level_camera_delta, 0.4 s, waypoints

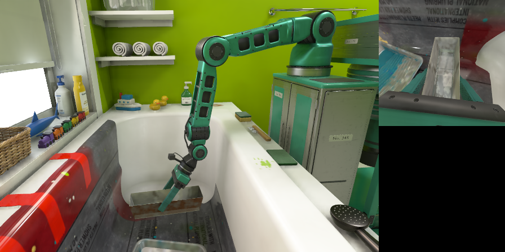R -129 618 790, -58 78 -24, -17 17 97, 84. Camera 753, 0 32 95, 100 2 0

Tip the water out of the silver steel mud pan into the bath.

R510489519505495493490
